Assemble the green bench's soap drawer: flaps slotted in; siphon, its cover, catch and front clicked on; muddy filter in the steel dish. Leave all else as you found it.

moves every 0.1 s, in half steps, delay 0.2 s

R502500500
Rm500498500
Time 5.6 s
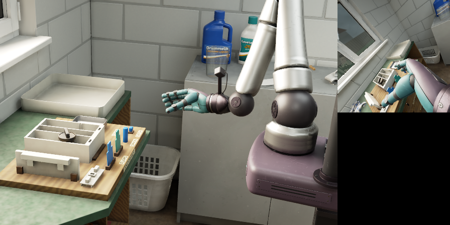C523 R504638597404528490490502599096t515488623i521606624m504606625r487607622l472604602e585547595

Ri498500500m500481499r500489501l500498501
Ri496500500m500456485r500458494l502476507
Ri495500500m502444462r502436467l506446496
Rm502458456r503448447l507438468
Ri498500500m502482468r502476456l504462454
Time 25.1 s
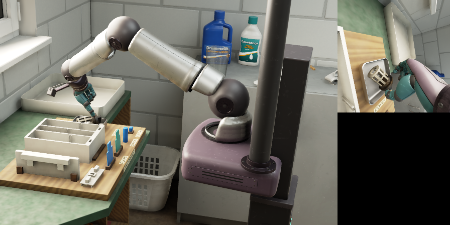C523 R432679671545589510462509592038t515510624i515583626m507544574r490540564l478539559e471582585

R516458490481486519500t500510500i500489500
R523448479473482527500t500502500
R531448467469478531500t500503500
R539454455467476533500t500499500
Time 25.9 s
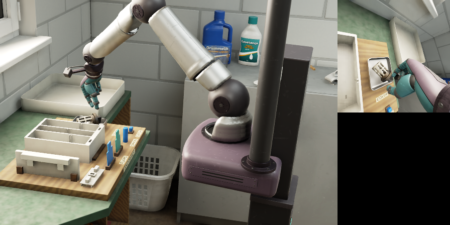C523 R437669664525597495445518582015t515524624i515566625m507544574r490540566l478539559e490561594

R548492439465474535500
R548494439465476535500
R548496439465476535500
R548498439465476535500
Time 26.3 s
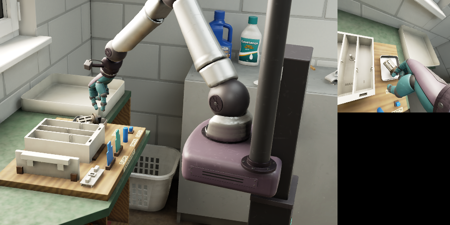C523 R444668655509598480431521570014t515526624i515567625m506544574r490540567l478539559e510553605

R548500439465474535500
R546500441465474537500
R546500441463474537500
R546502439463474537500
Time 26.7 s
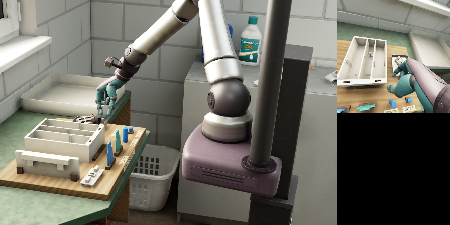C523 R450668645496593463419519556014t515526625i515567626m507544575r490540567l478539559e533555619

R546504441465476537500
R544506441467476535500
R538508447469480531500
R533510455473482527500
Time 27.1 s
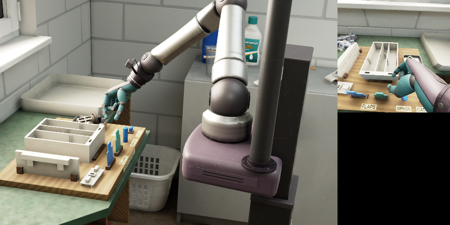C523 R457668635486583445410512541014t515526625i515567626m507544575r490540567l478539559e554567631

R523512467479486521500
R515512478486490516500
R510510488492494510500
R506506492496496504500
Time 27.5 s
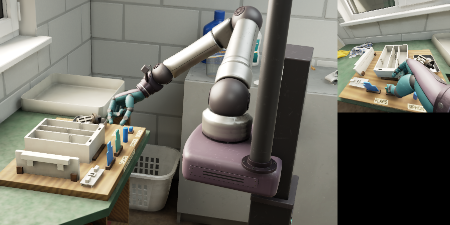C523 R462669627480571432405503531014t515526625i515567626m507544575r490540567l478539559e567581637

hold
hold
hold
hold
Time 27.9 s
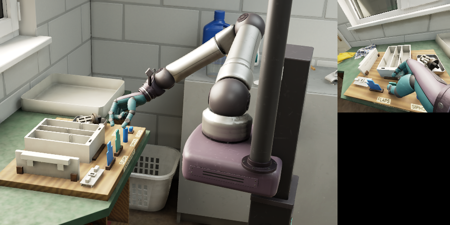C523 R463670626479568429404500528014t515526625i515567626m507544575r490540567l478539559e570586639

R500498498
R498498498
hold
hold
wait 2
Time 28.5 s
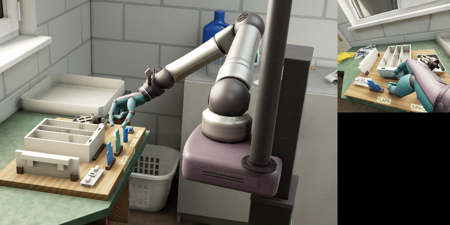C523 R463670625480568429404500528014t515526625i515567626m507544575r490540567l478539559e569586639

R500510496t499506500i500495500
R500520496500502500500
R502528494t500506500i501494500
R502532496t501505500i501494500
R502528496t500505500i500494500
R500522498t500505500i500494500
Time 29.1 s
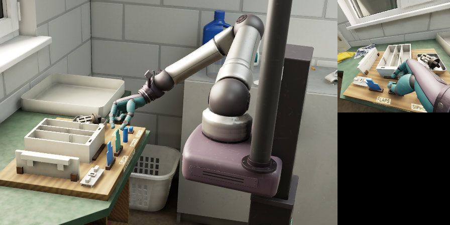C523 R463673625479568429404500529006t515532625i515562626m507544575r490540567l478539559e569587639

R500512498t500505500i501494500
Rt500505500i501494500
Rt500501499i501497499
Rt501511496i502488495m500500498r500500498l500500499
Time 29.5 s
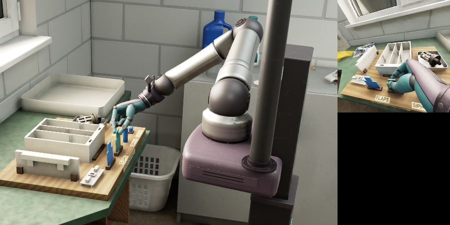C523 R463676625479567429404500529000t515537625i516556626m506544575r490540567l478539559e569590641

Rt502521491i504479490m500500497r500500497l501500497
Rt504531486i505475486m500500497r500500497
Ri505477487m500500497r500500497
Rt503530486i505473486m500500497r500500497l501500498
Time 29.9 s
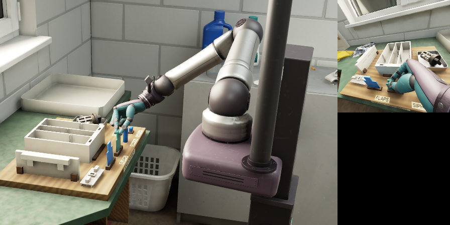C523 R463677625479568429404500529000t515537625i517551626m506544573r490540565l479539558e569590641

Rt503529487m500500497r500500497l500500498
Rm500500497r500500497l500500498
R500496498i505471485m500500497r500500497l500500498
R500484498
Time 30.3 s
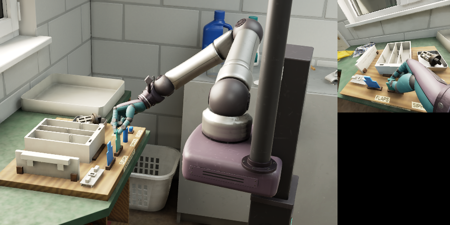C523 R463677625479568429404500529000t515540624i517553626m507544569r490540561l479539555e569591641

R500464498m500500497r500501498l500501498
R494434500502500502500
R484406504504500504500
R458396513t504527487m500501498r499501499l500501499
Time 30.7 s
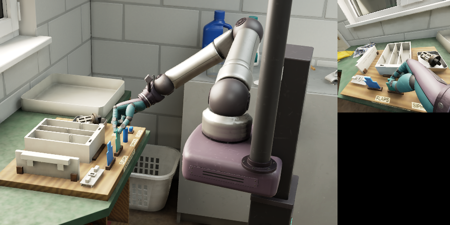C523 R463675625479568429404500529000t515540624i517554626m507544566r491540559l479540553e569589640

R433402524504498504500
R405426535506498504500
R385450540506498506500r500501499l500501499
R377472544506500506500
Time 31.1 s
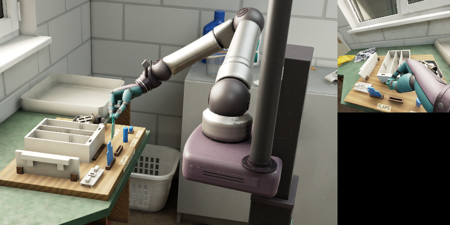C523 R458661627478569431404498529000t514540624i517553626m507545563r490541557l478541552e567580637

R379488544506500506500
R391500539t505527487r500502499
R407506533504500504500
R433512522
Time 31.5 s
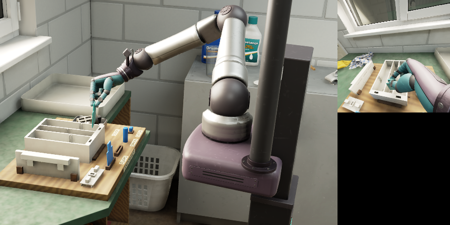C523 R440655634477570433404495528000t514540624i517554626m507545563r490542556l478542551e553580639

R456514513504500502500
R476512507
hold
hold
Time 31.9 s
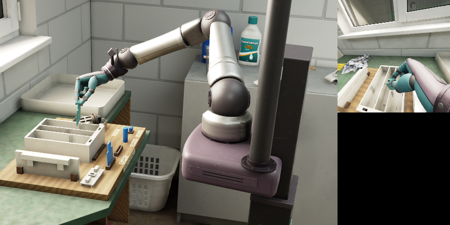C523 R427657639476571434404493527000t514540624i517554626m507545563r490543556l478542551e541586642

hold
Rt506527487
hold
R502498498500502500500
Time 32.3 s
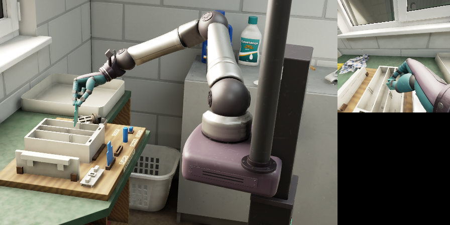C523 R426658639476572434404493527000t515540624i517554626m507545563r490543556l478542551e540586642

R502500498500508496500
R504500496500514492500
R504502496498520488500
R504502494498522488500
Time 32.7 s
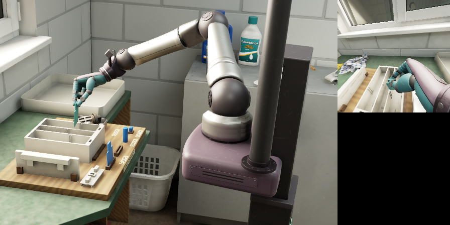C523 R426658639475572435405494529000t515540624i517554626m507545563r490543556l478542551e540586642

R502506496498518490500
R502510496500510494500
R502510496
R502508494
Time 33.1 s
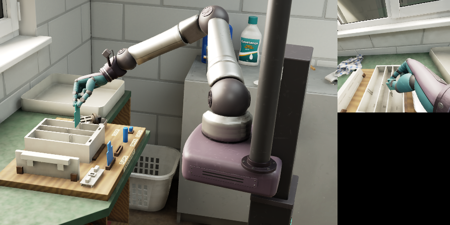C523 R426658639473572437408500539000t515540624i517554626m507545563r490543556l478542551e540581640

R502510498496500500500
R502516504492500502500
R502528508488500502500
R502538508488500502500t507527487
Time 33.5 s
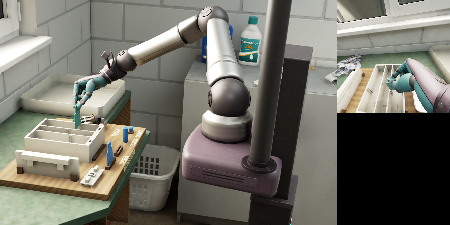C523 R426661639473572436408501540000t515540624i517554626m507545563r490543556l478542551e539582640

R502550506
R502556502
R502556500
R502550498
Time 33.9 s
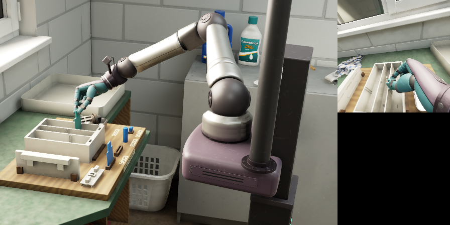C523 R426666640472568432408502539000t515540624i517554626m507545563r490543556l478542551e539587642

R502538498
R502526498
R502516498
hold
